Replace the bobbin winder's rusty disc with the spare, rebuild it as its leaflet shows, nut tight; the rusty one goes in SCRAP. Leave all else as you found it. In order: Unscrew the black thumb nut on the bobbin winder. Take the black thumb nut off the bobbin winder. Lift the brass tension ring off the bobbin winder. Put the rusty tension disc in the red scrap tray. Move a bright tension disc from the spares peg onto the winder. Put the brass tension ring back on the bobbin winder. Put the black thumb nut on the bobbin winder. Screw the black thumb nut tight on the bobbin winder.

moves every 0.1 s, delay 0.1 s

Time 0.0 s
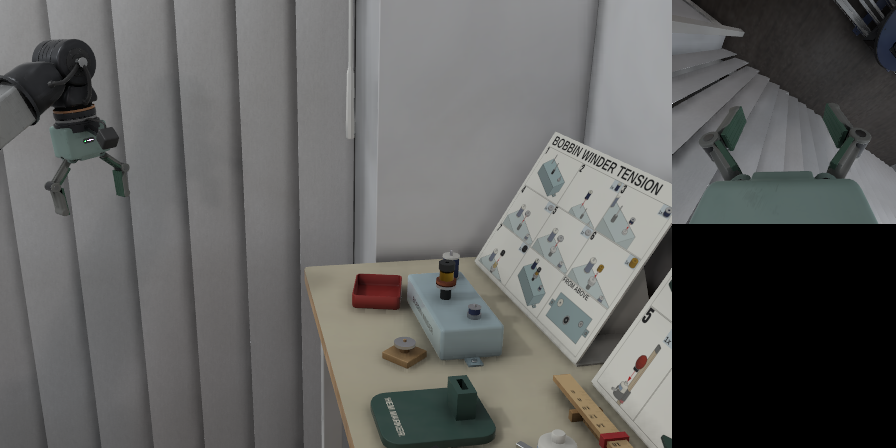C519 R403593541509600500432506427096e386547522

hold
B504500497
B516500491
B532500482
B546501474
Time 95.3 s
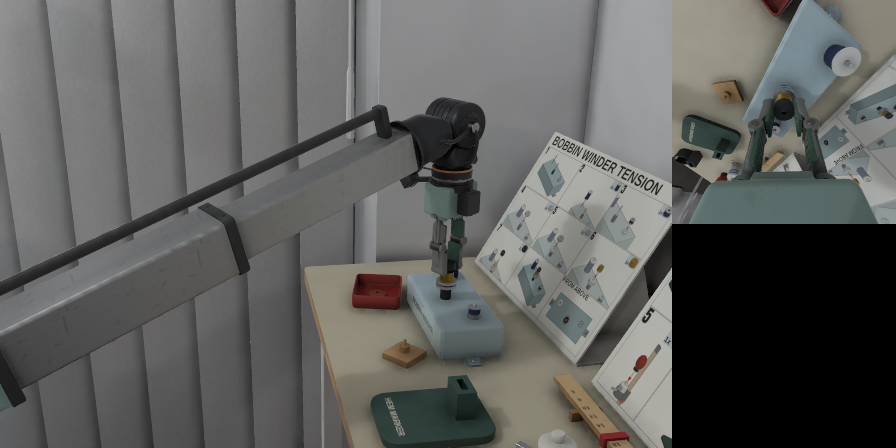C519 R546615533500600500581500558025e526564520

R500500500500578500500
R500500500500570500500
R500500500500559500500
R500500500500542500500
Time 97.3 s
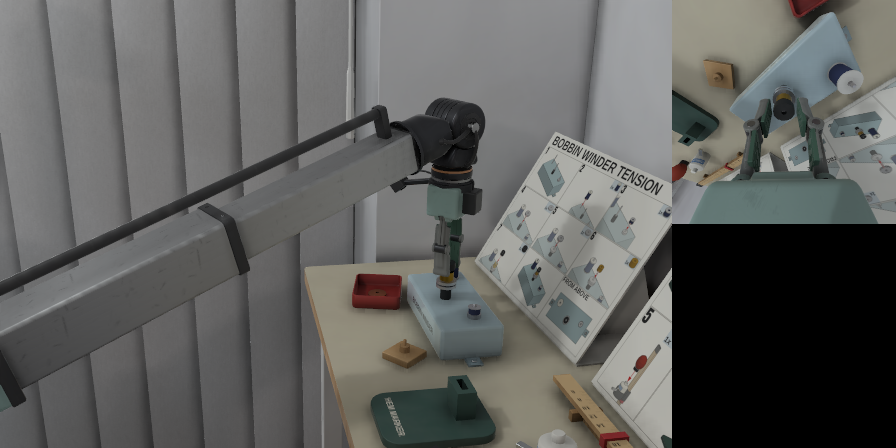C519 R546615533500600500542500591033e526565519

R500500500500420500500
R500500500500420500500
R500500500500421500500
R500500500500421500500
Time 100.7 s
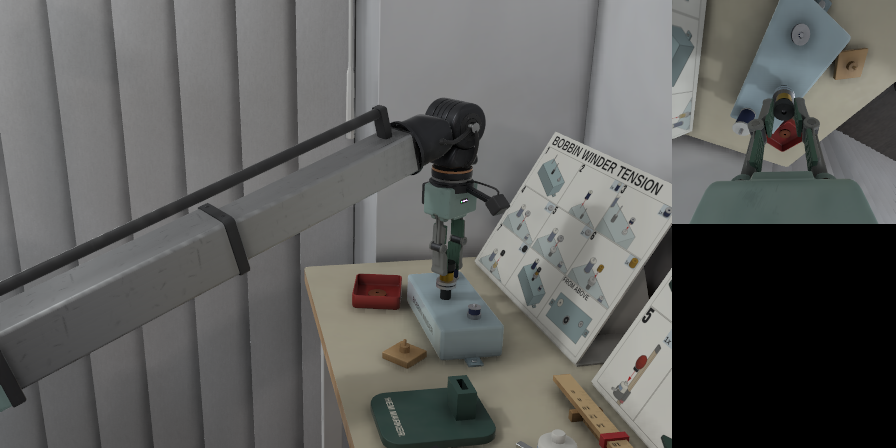C519 R546615533500600500420500440025e526565519

R500500500500580500500
R500500500500580500500
R500500500500579500500
R500500500500579500500
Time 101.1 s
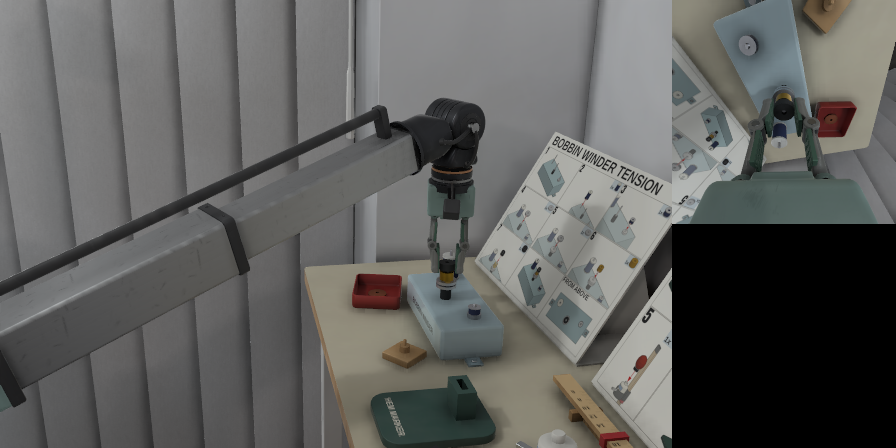C519 R546615533500600500402500520025e526565519

R500500500500579500500
R500500500500580500500
R500500500500580500500
R500500500500580500500
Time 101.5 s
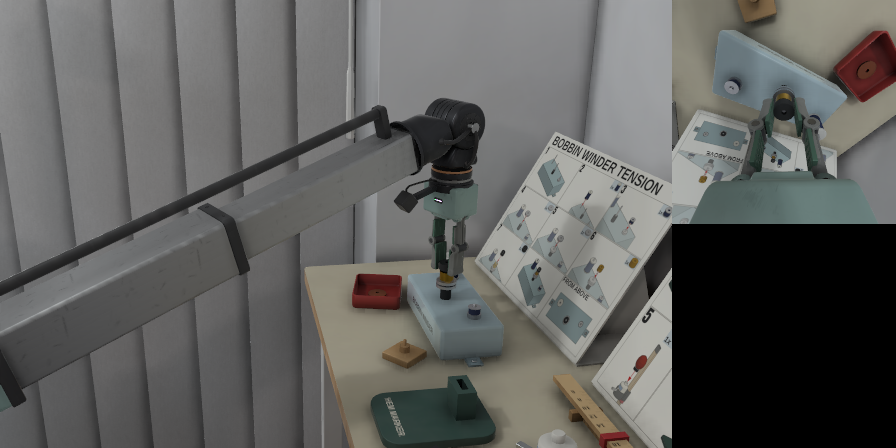C519 R546615533500600500449500586025e526565520

R500500500500580500500
R500500500500580500500
R500500500500580500500
R500500500500579500500
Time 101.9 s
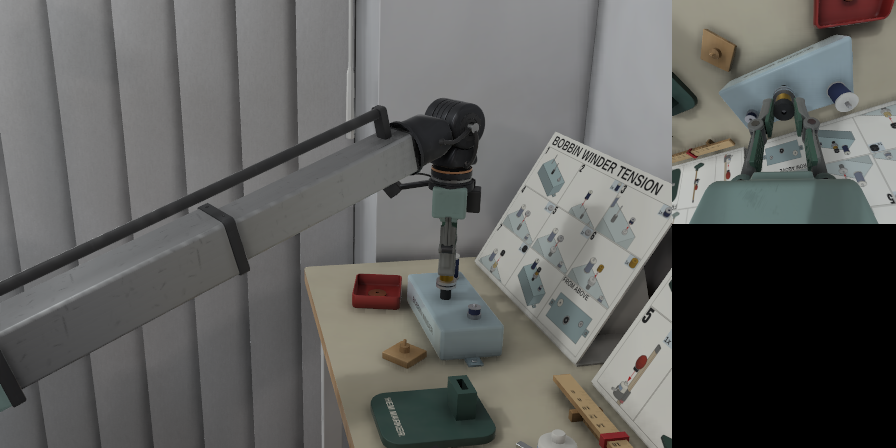C519 R546615533500600500530500595025e526565520

R500500500500579500500
R500500500500578500500
R500500500500570500500
R500500500500559500500
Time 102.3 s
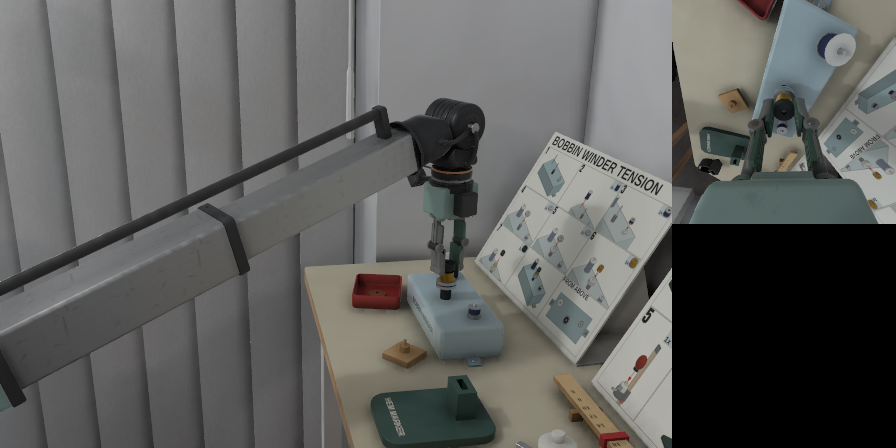C519 R546615533500600500590500543025e526565520

R500500500500543500500
R500500500500528500500
R500500500500516500500
hold
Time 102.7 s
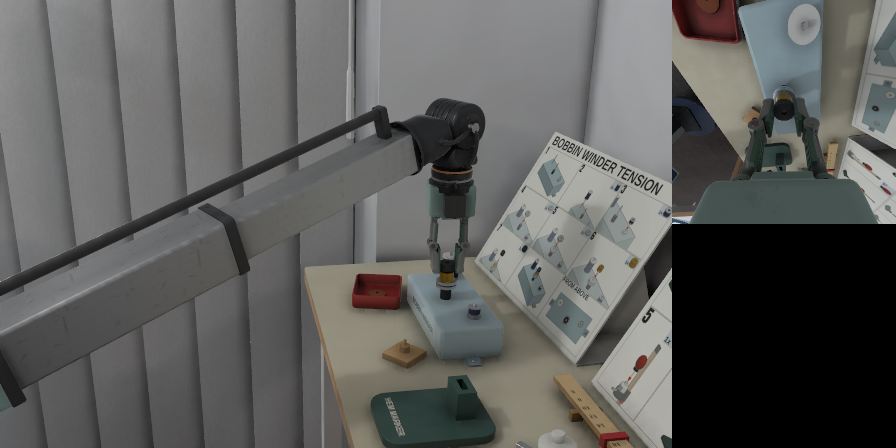C519 R546615533500600500600500500025e526565520

hold
hold
hold
R500500500500501500523
hold
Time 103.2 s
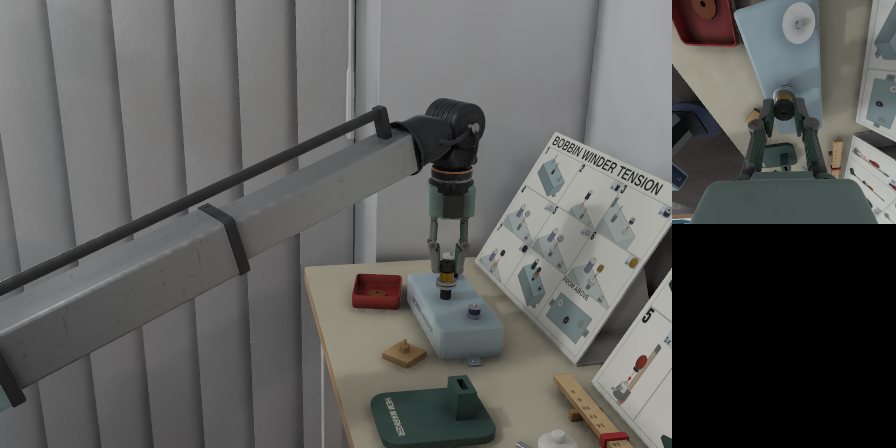C519 R546615533500600500600500496025e526565520

hold
R500500500500501500500
hold
hold
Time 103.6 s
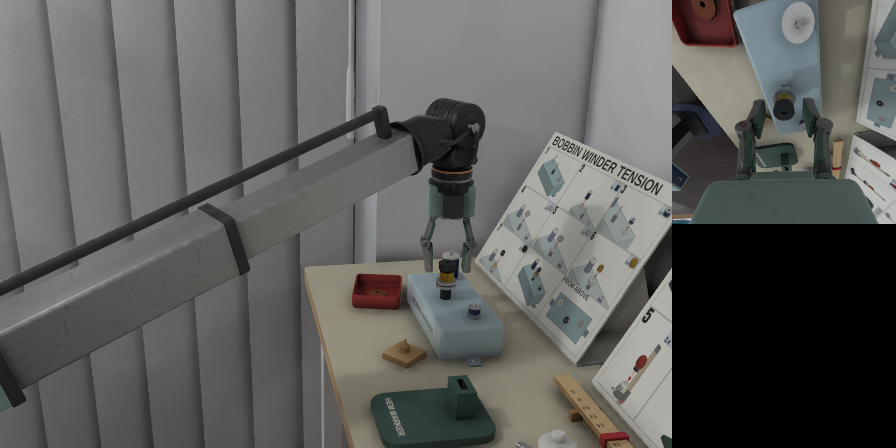C519 R546615533500600500600500495048e526565520

R500498500
R500491500
R500483500501501500507
R498480499505504498500
R496480498509507497517
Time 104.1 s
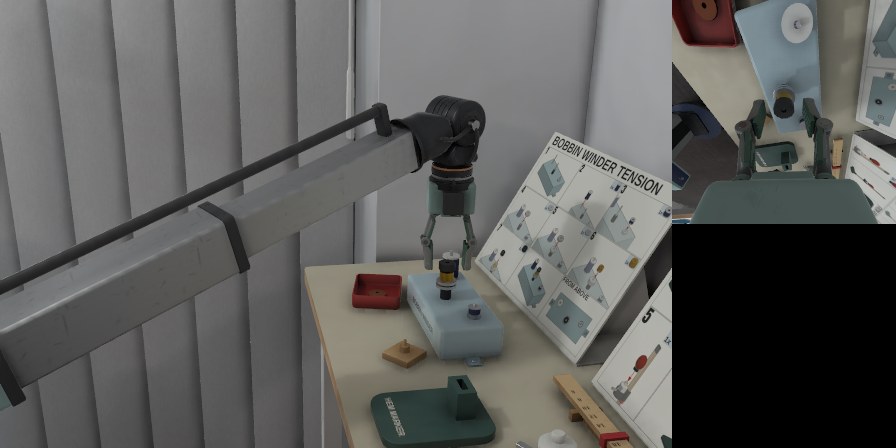C519 R546613533500600500600500495048e526563520

R491482495514511495500
R487482492517513494510
R481482488519515493500
R477481485520516493505
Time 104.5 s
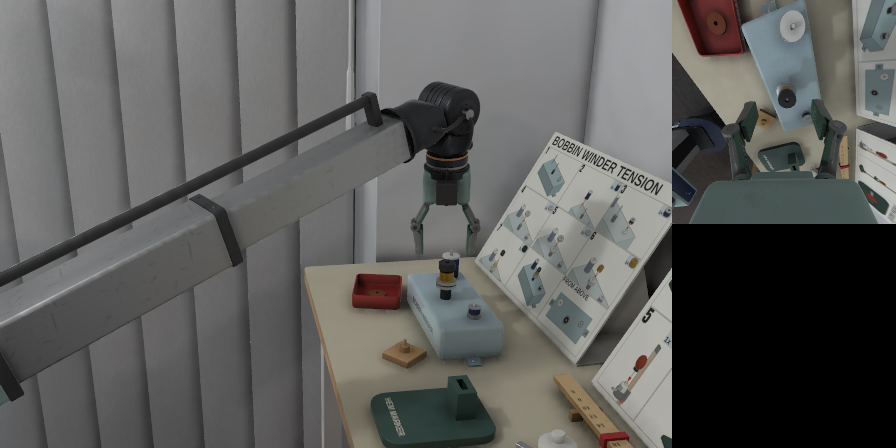C519 R544608532505599511599497485074e521558513

R474482483520516493500
R473484483520516493500
R473486483520516493500
R474487483520516493500
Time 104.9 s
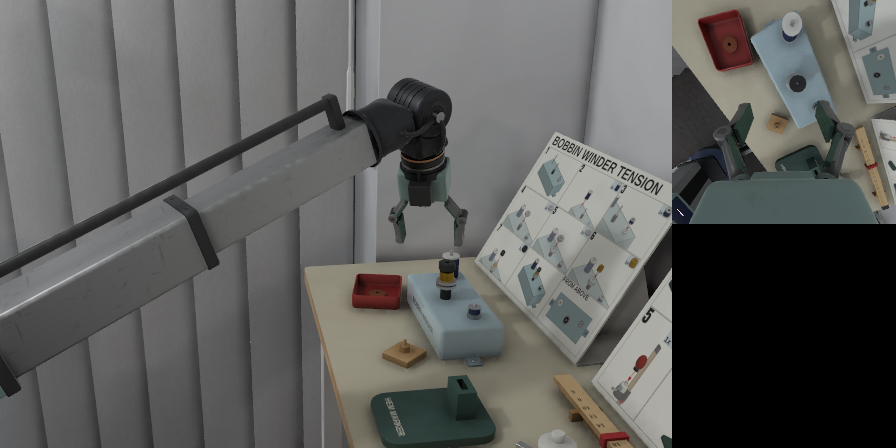C519 R536602527515594530595495468079e507556498

R478489485520516493500
R482491488520515493500
R487494492519514493500
R491495494517513494500
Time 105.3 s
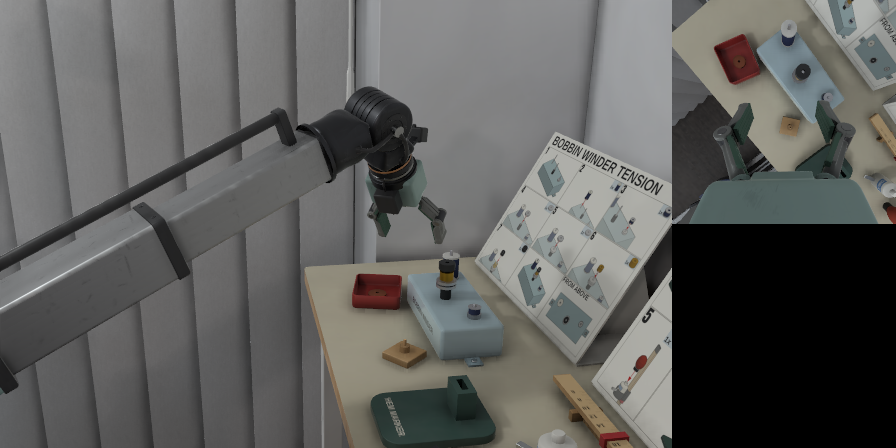C519 R529598523529585545587496452079e493559485

R495497497512509496500
hold
hold
hold
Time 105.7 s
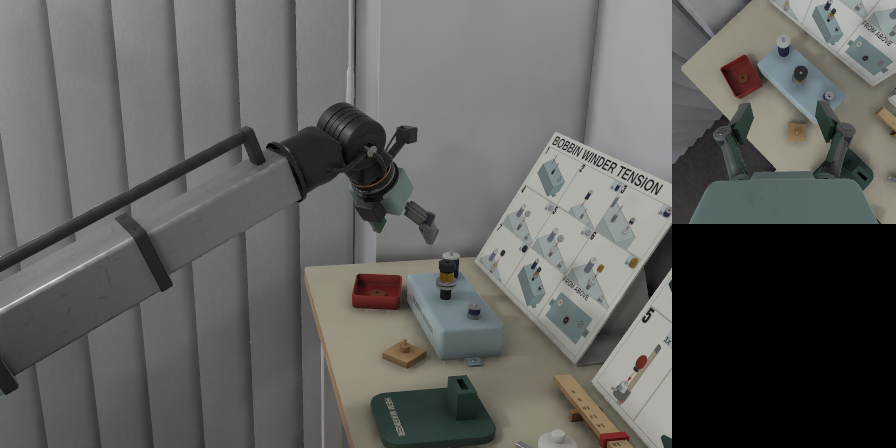C519 R527597521538576553581500442079e485563479

hold
hold
hold
hold
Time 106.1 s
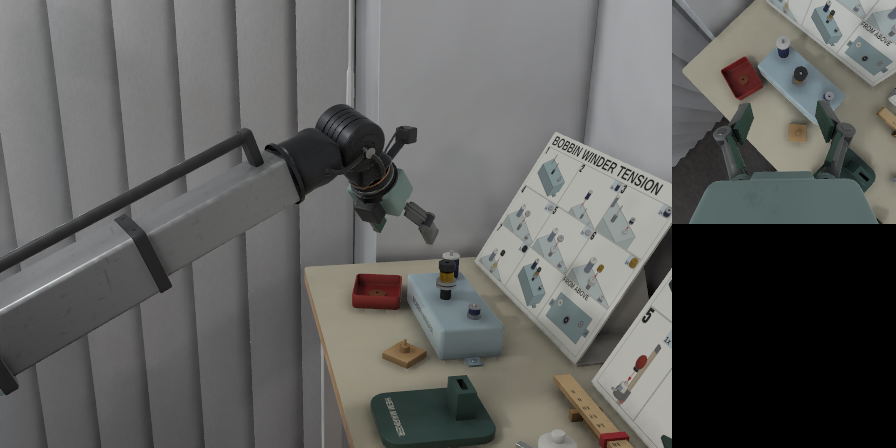C519 R527597521539575554581500441079e485563479

hold
hold
hold
hold
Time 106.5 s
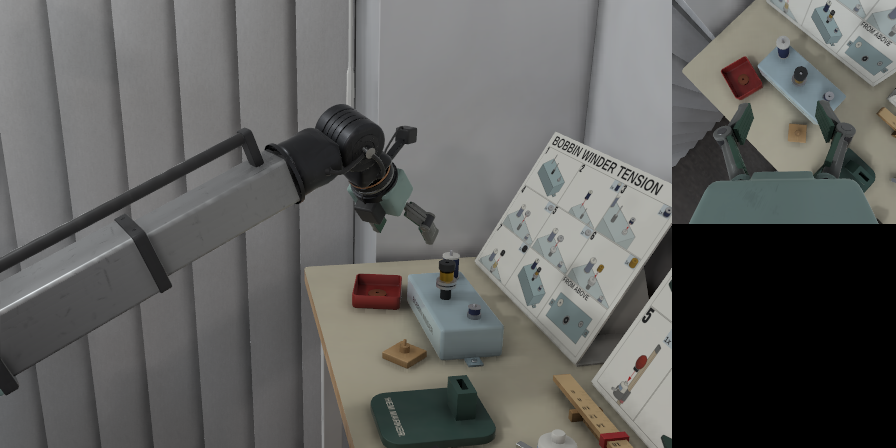C519 R527597521539575554581500441079e485563479

done
